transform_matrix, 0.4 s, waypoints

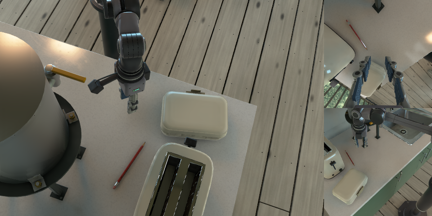R 543 -167 202, 4 -6 -100, -100 2 -4, 36. Camera 900 -316 1017, -34 25 -91, 45 89 8
matrix: -0.020 -0.999 0.036 0.543 -0.998 0.018 -0.062 -0.167 0.062 -0.037 -0.997 0.202; gripper: 0.036

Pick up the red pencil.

matrix: 0.473 -0.878 0.077 0.611 -0.878 -0.477 -0.042 -0.191 0.074 -0.048 -0.996 0.118
